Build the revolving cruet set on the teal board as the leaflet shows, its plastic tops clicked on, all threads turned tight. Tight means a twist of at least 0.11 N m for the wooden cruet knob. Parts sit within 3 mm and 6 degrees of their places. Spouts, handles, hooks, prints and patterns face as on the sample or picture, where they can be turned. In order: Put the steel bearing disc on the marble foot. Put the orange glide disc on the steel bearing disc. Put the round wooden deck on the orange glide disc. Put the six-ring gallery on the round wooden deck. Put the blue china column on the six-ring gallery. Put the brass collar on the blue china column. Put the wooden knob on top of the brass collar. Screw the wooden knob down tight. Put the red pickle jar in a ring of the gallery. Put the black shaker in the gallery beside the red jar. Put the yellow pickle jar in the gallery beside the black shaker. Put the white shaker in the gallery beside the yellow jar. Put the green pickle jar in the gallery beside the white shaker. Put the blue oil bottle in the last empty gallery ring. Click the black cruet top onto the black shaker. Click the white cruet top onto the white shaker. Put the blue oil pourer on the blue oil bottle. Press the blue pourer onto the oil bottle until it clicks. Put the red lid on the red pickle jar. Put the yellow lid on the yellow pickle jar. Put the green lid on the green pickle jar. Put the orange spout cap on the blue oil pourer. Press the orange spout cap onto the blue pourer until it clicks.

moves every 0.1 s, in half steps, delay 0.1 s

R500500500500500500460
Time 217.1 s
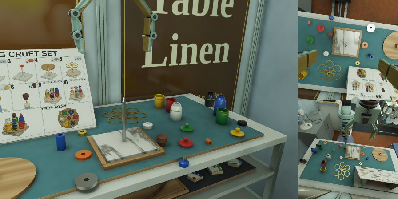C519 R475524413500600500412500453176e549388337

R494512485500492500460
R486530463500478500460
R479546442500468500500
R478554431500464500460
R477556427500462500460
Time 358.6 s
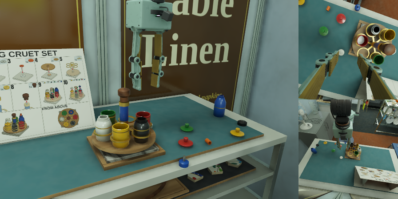C519 R498550438499600499421499438061e552398357

R599514557
R600514559
R597514558
R597514558
R599512557
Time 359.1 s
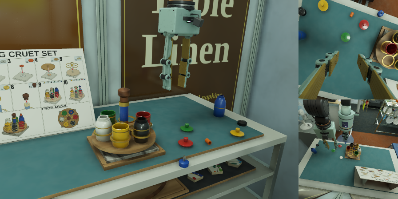C519 R523553453499600499421498438061e565399367

R597512558
R597512558
R597514558
R599514557
R599516557
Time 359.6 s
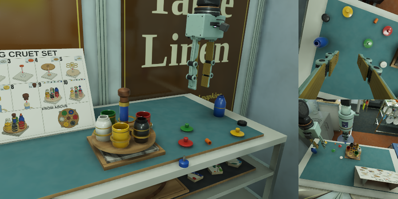C519 R548556468499600499421499438061e577403376

R597518558
R592520556
R573524542
R547522527
R521516513
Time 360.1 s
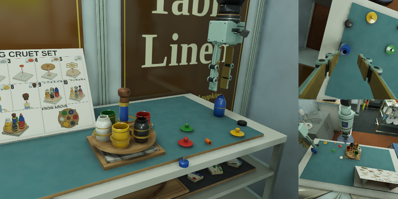C519 R570561481499600499421498438061e590409386

R506510504
hold
hold
R498500501
hold
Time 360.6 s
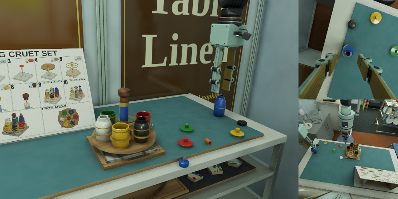C519 R572563482500600500421500438061e591410388

hold
hold
R500526500
R501552502
R501570502
R500566500
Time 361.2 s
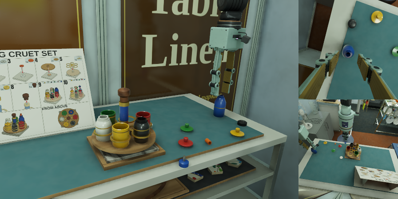C519 R572568482500600500421500438061e590413390

R499552498
R500538500
R500518500
hold
hold
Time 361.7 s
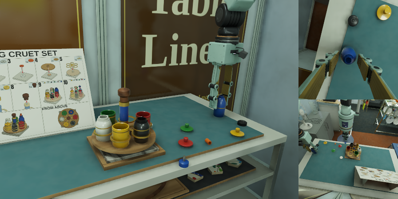C519 R572580482500600499421500438061e589419395

R500498500500500500480
hold
hold
hold
hold
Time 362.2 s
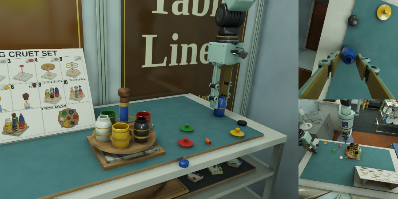C519 R572580482500600500421500438045e589418395

hold
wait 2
R487476495500508500500
R470454487500516500500
R440446474500520500500
R416460463500520500500
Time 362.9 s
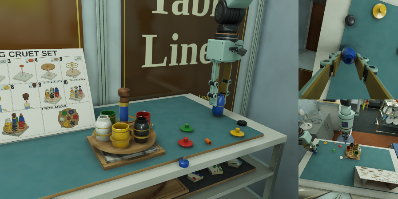C519 R569576481500600500418500443045e588416392

R403470457499518498500
R401474454497514499500
R400478456498514501500
R400480456497516503500
R400480456499516503500
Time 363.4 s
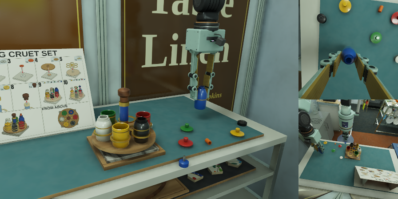C519 R543567469501600501409501458045e572409381

R400482456499516503500
R400480456499518503500
R400480456499518503500
R400480456497518503500
R399480455497518503500
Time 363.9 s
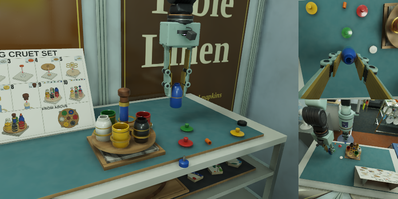C519 R521562459501600501404501471045e562406374

R401482454498516501500
R403482448498516501500
R409486442499518503500
R414490433499520503500
R424496422499520503500
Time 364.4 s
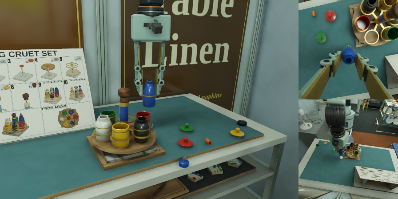C519 R496558446501600500401501487045e549406366

R433504418499518503500
R454512435499516503500
R473518457496514502500
R488516483496508502500
R498510496
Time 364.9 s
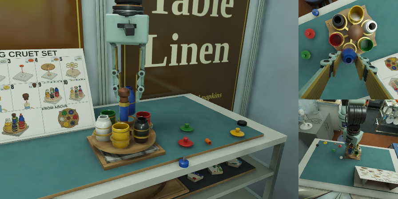C519 R481559428500600501400500502045e541403356

hold
hold
R500500500
hold
R500502500
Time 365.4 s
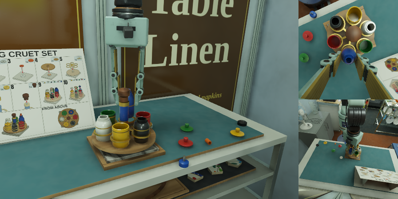C519 R481561428500600500400500504045e541404357

R499510498
R499520498
R500528500501500502500
R500530500
R502528499
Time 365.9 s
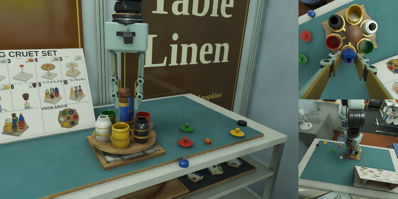C519 R481565428499600500400499504045e540405358

R500524500
R501514502
R500506500500500500510
hold
hold
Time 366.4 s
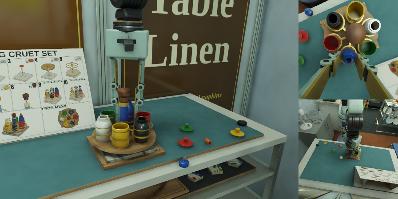C519 R481569428499600500400499504051e539407360

hold
hold
hold
R500468500
R500434500
R505404502500498500500
